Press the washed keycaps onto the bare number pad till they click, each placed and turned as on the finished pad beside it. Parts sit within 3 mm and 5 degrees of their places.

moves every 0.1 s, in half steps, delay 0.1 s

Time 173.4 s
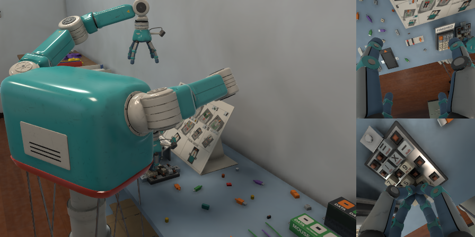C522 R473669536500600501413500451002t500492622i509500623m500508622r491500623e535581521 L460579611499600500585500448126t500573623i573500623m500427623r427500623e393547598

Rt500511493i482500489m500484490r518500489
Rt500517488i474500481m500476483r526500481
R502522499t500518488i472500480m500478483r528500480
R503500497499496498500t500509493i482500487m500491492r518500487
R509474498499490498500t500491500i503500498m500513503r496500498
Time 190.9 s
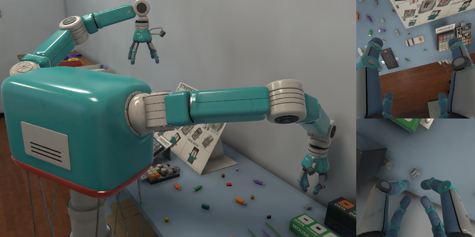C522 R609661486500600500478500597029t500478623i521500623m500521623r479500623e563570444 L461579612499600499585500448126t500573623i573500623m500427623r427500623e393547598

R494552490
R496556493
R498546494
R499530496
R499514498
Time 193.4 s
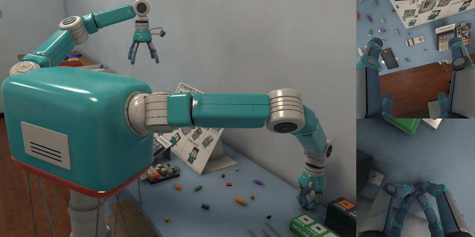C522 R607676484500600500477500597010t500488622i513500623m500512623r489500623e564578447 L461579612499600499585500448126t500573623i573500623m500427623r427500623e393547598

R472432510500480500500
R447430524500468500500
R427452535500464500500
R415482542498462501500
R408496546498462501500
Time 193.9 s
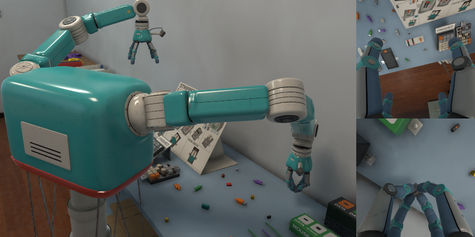C522 R595661490500600500454500589010t500488622i513500623m500512623r489500623e561568440 L461579612499600499585500448126t500573623i573500623m500427623r427500623e393547598

R407498547500462500500e501490510
R408496546500462500500e503492519
R407496545501462502500e504494523
R407498545501464502500e506500529
R408498546500464500500
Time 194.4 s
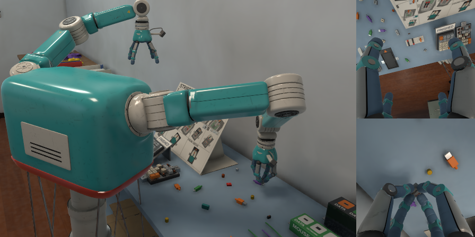C522 R569661503500600500425500566010t500488622i513500623m500512623r489500623e562566443 L461579612499600499585500448126t500573623i573500623m500427623r427500623e394547598

R408496546500462500500
R408496546500462500500
R407496547500462500500
R408498546500462500500e502506574
R408498546500462500500
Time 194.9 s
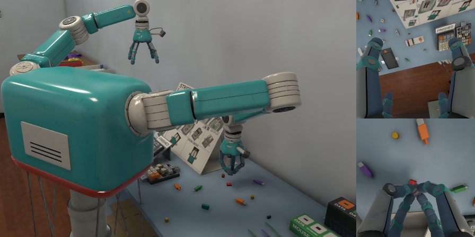C522 R543661516500600500406500535010t500488622i513500623m500512623r489500623e564568457 L461579612499600500585500448126t500573623i573500623m500427623r427500623e393547598

R405496546500462500500
R407496545501464502500
R408496546501464502500e479508593
R408496546500462500500
R408496546500462500500
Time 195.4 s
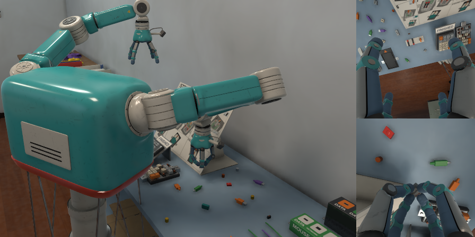C522 R518660529500600500400500500010t500488622i513500623m500512623r489500623e561570481 L461579612499600500585500448126t500573623i573500623m500427623r427500623e393547598

R407498545500462500500
R407496545500462500500
R405496546500464500500e446508588
R411496543500464500500e438506581 Le500502500
R424496538500470500500
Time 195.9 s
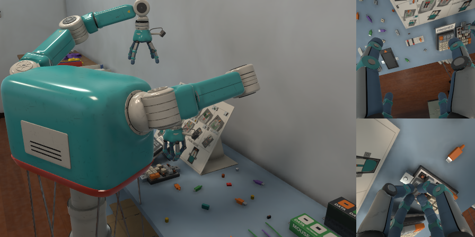C522 R492660542500600500407500464010t500488622i513500623m500512623r489500623e549574506 L461579612499600500585500448126t500573623i573500623m500427623r427500623e393546598

R444498526500478500500
R472496513501488502500
hold
hold
hold
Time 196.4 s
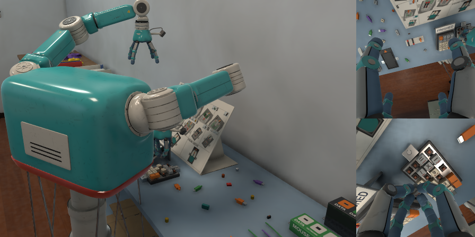C522 R482660547500600500413500451010t500488622i513500623m500512623r489500623e540575516 L461579612499600500585500448126t500573623i573500623m500427623r427500623e393547598

R502512499
R504526499
R506528498
R503524497
R500520497
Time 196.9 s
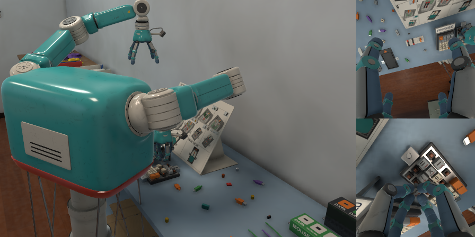C522 R483666547500600500413500451010t500488622i513500623m500512623r489500623e540579516 L461579612499600499585500448126t500573623i573500623m500427623r427500623e393547598

R499516498
hold
R499500498
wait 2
R500498497t500506497i490499496m500491496r510499495
hold
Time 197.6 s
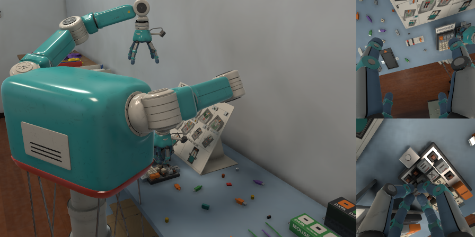C522 R483669547500600500413500451010t500488622i513500623m500512623r489500623e540581517 L461579612499600499585500448126t500573623i573500623m500427623r427500623e393547598

Ri490499496r510499495
Ri490499495r511499495
Ri490499495r511499495
Ri490499495r510499495
Rt500505498i492499496m500493497r508499496
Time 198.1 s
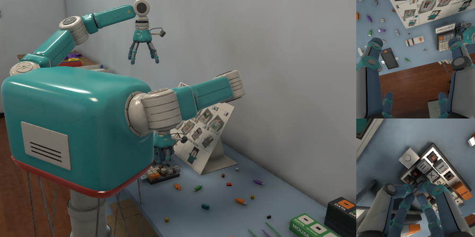C522 R483669547500600500413500451010t500488622i513500623m500512623r489500623e540581517 L461579612499600499585500448126t500573623i573500623m500427623r427500623e393547598

Rt500502499i497500499m500498499r503500499
Rt500499500i501500500m500501500r499500500
R499496498t500498500i502500500m500502500r498500500
Rt500497500i504500500m500503500r497500500
Rt500496500i504500500m500504500r496500500
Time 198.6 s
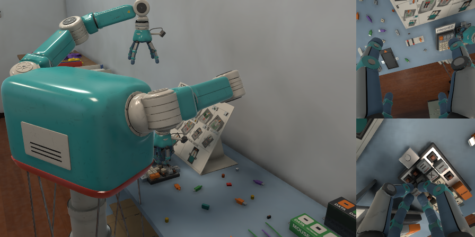C522 R483669547500600500413500451014t500486623i515500624m500514624r487500624e540581517 L461579612499600499585500448126t500573623i573500623m500427623r427500623e393547598

Rt500495500i506500499m500506499r493500499
hold
Ri503500500m500504500r496500500
Rt500499500
hold
hold
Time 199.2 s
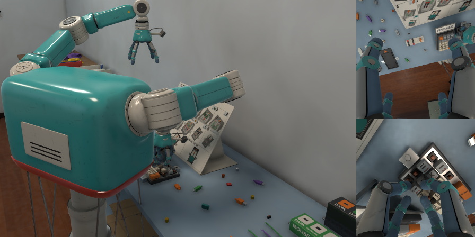C522 R483669547500600500413500451026t500481623i521500623m500520623r480500623e540581517 L461579612499600499585500448126t500573623i573500623m500427623r427500623e393547598

R500490497500496500500t500504501i494500500m500495500r505500500
R500484497500492500500
R502488499t500505500i494500500m500495500r506500500
Rt500506500i494500500m500494500r506500500
R499496498t500506500i494500500m500495500r506500500
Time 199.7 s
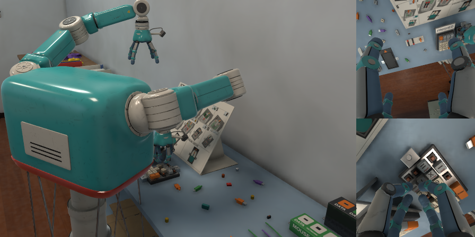C522 R484667547500600500414500448017t500485623i515500624m500516623r485500624e540580516 L461579612499600499585500448126t500573623i573500623m500427623r427500623e393547598

Rt500505500i494500500m500494500r506500500
R499502498t500505498i492500497m500493497r507500497
R500508500t500514492i480500488m500480488r520500488
R500510500t500501500i499500500m500499500r501500500
R499508498t500499501i502500501
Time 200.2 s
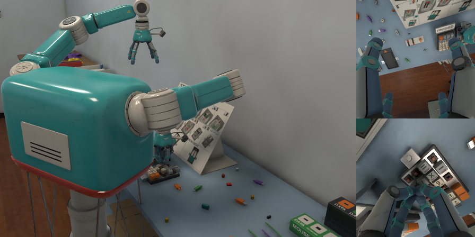C522 R484668547500600500414500448000t500493622i506500622m500507621r494500621e540581516 L461579612499600499585500448126t500573623i573500623m500427623r427500623e393547598

R497504497500502500500
R499504496500506500500
R500510497
R500518497499502498500i501500501r499500501
R500524497e491514508
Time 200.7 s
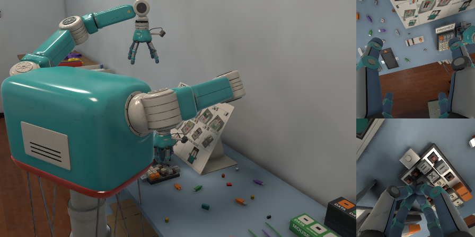C522 R483669547500600500413500451004t500491623i508500622m500509623r492500623e540582516 L461579612499600500585500448126t500573623i573500623m500427623r427500623e393547598

R500528497i502500501r498500501e492516506
R500530497m500500501e497520503
Re497520503
Ri502500502
Rm500500502r497500502
R502524496t500495500i507500503m500506502r492500502
R502504493t500488500i517500503m500515503r482500502
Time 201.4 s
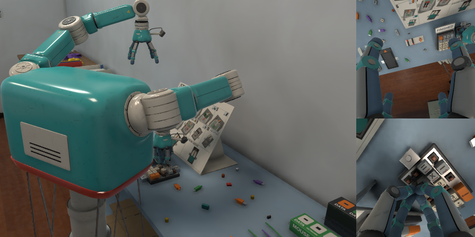C522 R483669547500600500413501451004t500491623i508500622m500508622r492500622e539581517 L460579612499600500585500448126t500573623i573500623m500427623r427500623e393547598

R504476492t500488500i519500502m500518502r479500502
R500436494t500492500m500518502r487500501
R497408500i506500500m500506500r498500500
R496416501i499500499m500499499
R497436500i496500499r503500499e501456492
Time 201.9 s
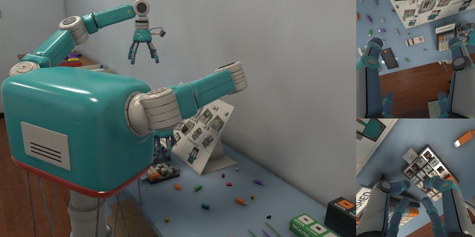C522 R484656547500600500413500451032t500479623i525500624m500525624r476500624e541574515 L461579612499600500585500448126t500573623i573500623m500427623r427500623e394547598

R499464498m500497499
Rm500498500
R499498498r501500500
hold
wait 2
B500500499
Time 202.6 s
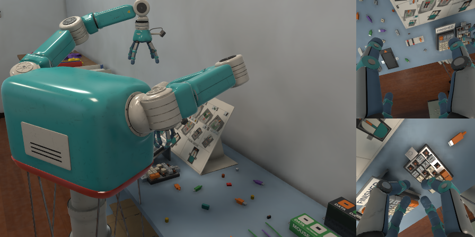C522 R483650547500600500413500451029t500479623i522500623m500521623r479500623e541568514 L461579612499600499585500448126t500573623i573500623m500427623r427500623e394547598

B499500496
B499500490
B498500484
B497499479
B497499474
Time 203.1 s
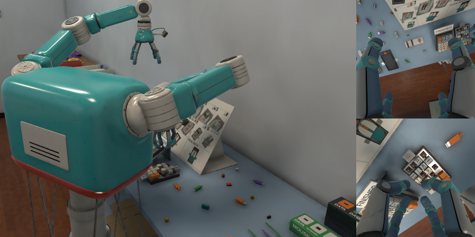C522 R485650545500600500411500453029t500479623i522500623m500521623r479500623e541568511 L464579611499600499584500445126t500573623i573500623m500427623r427500623e395547598

L500498497 B497498469
R501498499 B496497465
B495496461
B495494456
B494493450
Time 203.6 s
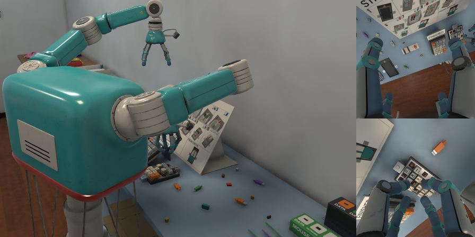C522 R489650535500600500406500465029t500479623i522500623m500521623r479500623e541568496 L476579603499600500576500436126t500573623i573500623m500427623r427500623e406547600

L501498498 B493491445
B492490438
R501498498 B492488435
B491486431
L503498499 B489484429
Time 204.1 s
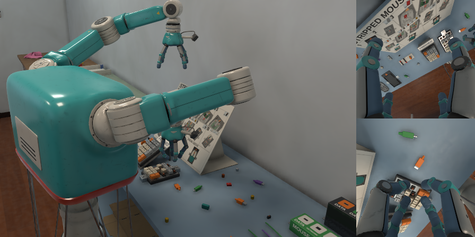C522 R494650520500600500401500484029t500479623i522500623m500521623r479500623e538568472 L495579589499600500562500422126t500573623i573500623m500427623r427500623e425547600

B488482424
R498498499500502500500 B488479416
R501498498 B488477411
L503498499 B488475407
B488472402
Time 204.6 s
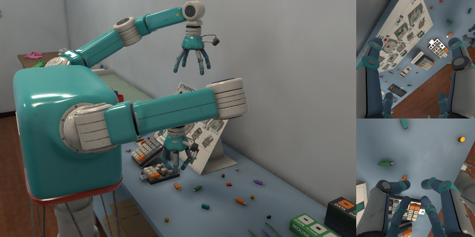C522 R496650500500600500400500509029t500479623i522500623m500521623r479500623e527568444 L514579567499600500541500409126t500573623i573500623m500427623r427500623e448547594

B489470400
R500498498 B489467394
L500498498 B491465390
B493462390
B494460390
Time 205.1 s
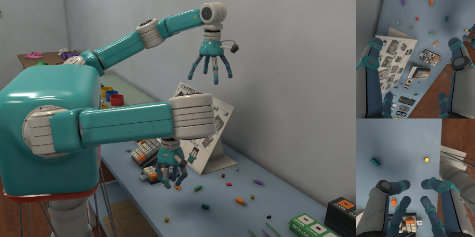C522 R491650476500600500408500538029t500479623i522500623m500521623r479500623e504568413 L528579534499600500513500401126t500573623i573500623m500427623r427500623e472547580

B495457390
B496455391
L499498496500502500500 B497451401
L500498500 B496448413
L500498504500500500500 B496445423
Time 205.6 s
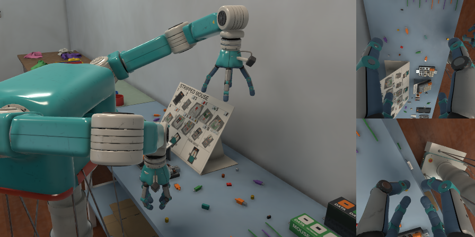C522 R480650449500600500428500570029t500479623i522500623m500521623r479500623e469568386 L535579490499600501474500403126t500573623i573500623m500427623r427500623e500547553

B495442418
B494440413
B494438420
B494435419
B494432424
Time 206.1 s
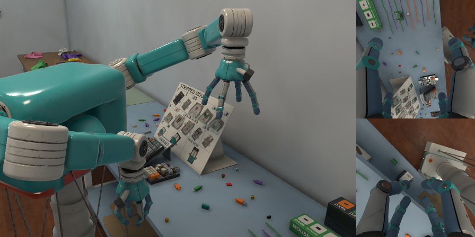C522 R465650433500600500451500587029t500479623i522500623m500521623r479500623e437568375 L530579455499600501448500415126t500573623i573500623m500427623r427500623e515547526

B495429442
B495426453
B494424445
R496496502 B492423432
R495500494501500498500 L492498491 B493420438
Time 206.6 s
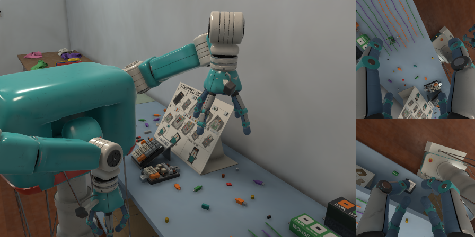C522 R450649422500600499475500597029t500479623i522500623m500521623r479500623e407568373 L519579427500600500428500431126t500573623i573500623m500427623r427500623e522547499

B494418449
R502496504 B496415464
L502498501 B496413478
B495411482
B494409485
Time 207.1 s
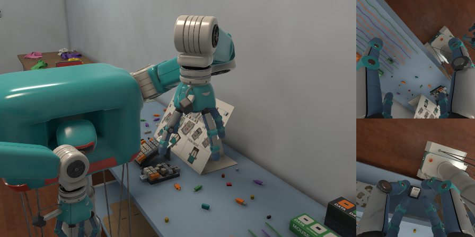C522 R435650413500600500497500600029t500479623i522500623m500521623r479500623e380568376 L503579403500600501414500449126t500573623i573500623m500427623r427500623e522547471

B493408483
B490409465
B491409452
B494409453
B498407478
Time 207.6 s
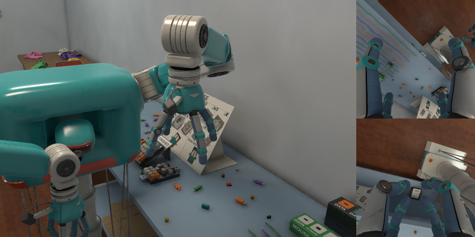C522 R428649413500600500505500600029t500479623i522500623m500521623r479500623e373568380 L495578398500600500410500456126t500573623i573500623m500427623r427500623e521547465

L507500498500498500500 B500405510
hold
R503492511497498501500 B488408489
R492496499 B480411473
B473412473
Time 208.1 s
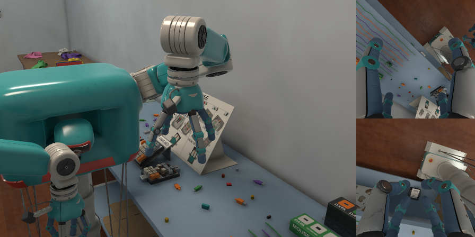C522 R429650416500600500501500600029t500479623i522500623m500521623r479500623e372568381 L497579403500600501412500452126t500573623i573500623m500427623r427500623e519547468

B464413473
B455414473
B448415473
B442416473
B438417473
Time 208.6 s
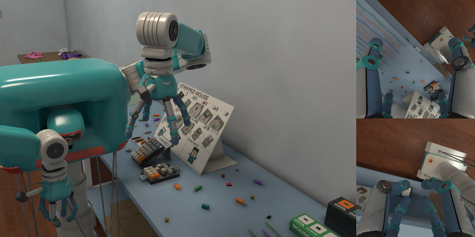C522 R417650438500600500501500600029t500479623i522500623m500521623r479500623e361568401 L485579425500600501412500452126t500573623i573500623m500427623r427500623e508547487

L499496504 B438419474
B438420474
R499498502 B441421474
B446422474
B455423474
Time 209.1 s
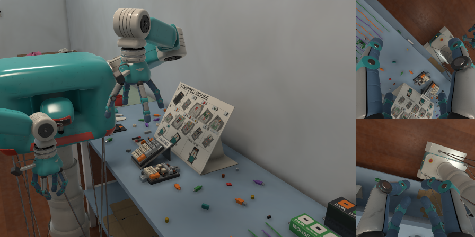C522 R401650468500600500501500600029t500479623i522500623m500521623r479500623e345568431 L468579455500600501412500452126t500573623i573500623m500427623r427500623e491547517

B464424474
B474424474
B485424474
B496424475
B501424481
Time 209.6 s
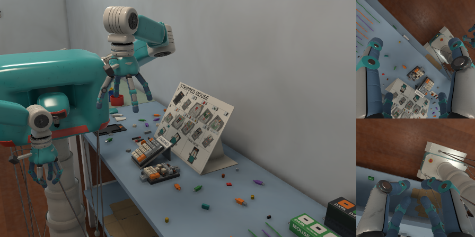C522 R393649481500600499501501600029t500479623i522500623m500521623r479500623e336568447 L461578468500600500412500452126t500573623i573500623m500427623r427500623e483547533

B506424513
L506498502 B507423547
R507494510 L511494513 B506424562
B503428544
R496498498 B504432522
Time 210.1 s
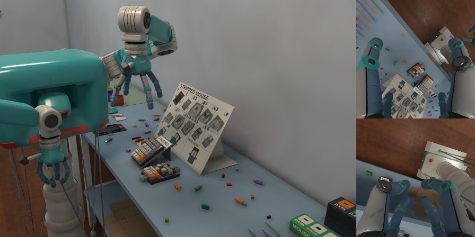C522 R401649483500600499491501600029t500479623i522500623m500521623r479500623e345568443 L470578477500600500418500443126t500573623i573500623m500427623r427500623e484547541

B508433540
L504502495 B510434578
L514496513 B508435597
R501494507 B504439599
B503443600
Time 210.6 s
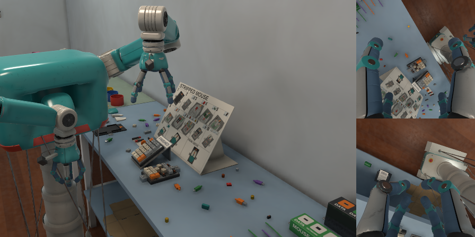C522 R412649483500600499476500597029t500479623i522500623m500521623r479500623e361568437 L482579488500600501427500432126t500573623i573500623m500427623r427500623e486547553

L502500501 B502446594
B502450593
B502453589
R499498501 B502458580
B503461578
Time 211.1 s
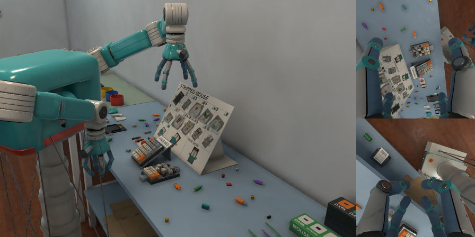C522 R433649497500600500447500585029t500479623i522500623m500521623r479500623e399568437 L497579524500600500452500412126t500573623i573500623m500427623r427500623e481547587

B503463576
B504466576
B504469565
B503472560
L502498499 B503473554
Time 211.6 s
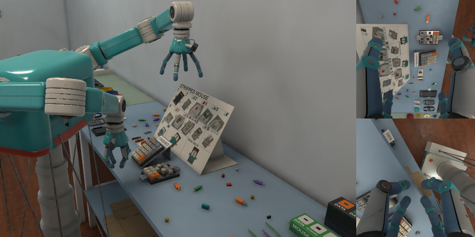C522 R446650511500600500428500569029t500479623i522500623m500521623r479500623e428568445 L501579552499600500475500403126t500573623i573500623m500427623r427500623e470547610

B503476538
L499498496 B503478530
B502479522
L496496499
hold
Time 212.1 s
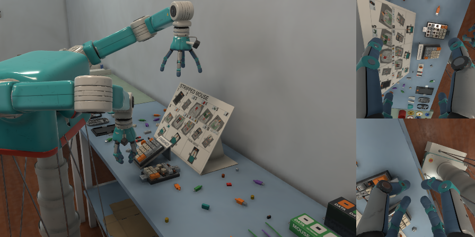C522 R451650519500600500420500560029t500479623i522500623m500521623r479500623e443568452 L501579566499600500487500401126t500573623i573500623m500427623r427500623e461547622

L497496497
R499498498
hold
hold
hold
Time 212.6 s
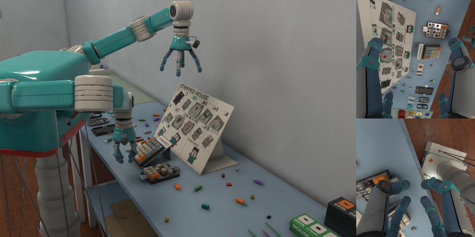C522 R450650519500600500420500560029t500479623i522500623m500521623r479500623e443568453 L501579566499600500487500401126t500573623i573500623m500427623r427500623e461547622

hold
hold
R497480488500490500500 L491506511500498500500t500497500i497500500m500503500r503500500e496496520 B500500500
R492460473500476500500 L482518524500494500500t500489500i489500500m500511500r511500500e493492540
R488438460500464500500 L470528538500492500500t500488500i488500500m500512500r512500500e492500559
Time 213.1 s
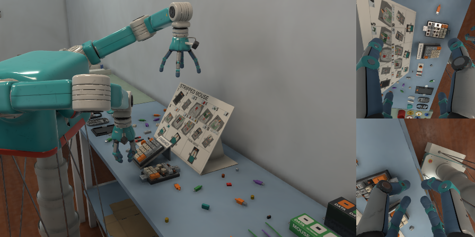C522 R450647516500600500417500556029t500479623i522500623m500521623r479500623e442567451 L500581567499600501488500401126t500571623i571500623m500429623r429500623e460547623

R488426452500456500500 L465536550500490500500t500490500i489500500m500511500r511500500
R488422447500454500500 L464542555500488500500t500493500i489500500m500511500r511500500
R489420449499452502500 L462542555500488500500t500494500i489500500m500511500r511500500
R486420448499452502500 L460542556500488500500t500495500i489500500m500511500r511500500
R489422449500454500500 L462544555500488500500t500495500i489500500m500511500r511500500
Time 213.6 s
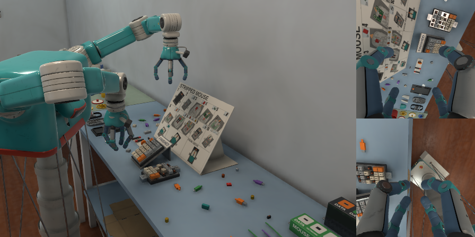C522 R447627503500600500401500516029t500479623i522500623m500521623r479500623e430556437 L490592581500600501498501400095t500556624i553500624m500448624r448500624e458549642

R489436457500460500500 L462544555500488500500t500493500i489500500m500511500r511500500
R493454469500470500500 L462542555498488501500t500492500i488500500m500512500r512500500
R495474485 L463542557498488501500t500491500i488500500m500512500r512500500
R497490497498496501500 L461544558500488500500t500491500i488500500m500512500r512500500
L462544555500488500500t500491500i487500500m500513500r513500500
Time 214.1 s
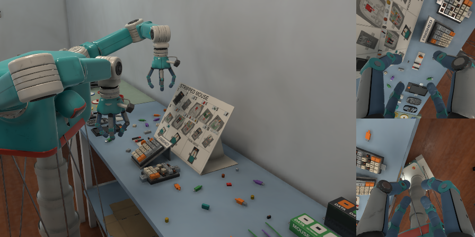C522 R445614494500600500401500490029t500479623i522500623m500521623r479500623e419551427 L480605596500600500510500400068t500545624i536500624m500464624r464500624e450554660

L462542555501488502500t500488500i487500500m500513500r513500500
L462542555501488502500t500487499i494500499m500506499r506500499
L462544555500488500500t500487499i494500499m500506499r506500499
L462544555500488500500i498500499m500503499r502500499
L462542555500488500500t500492497i484500494m500516494r516500494
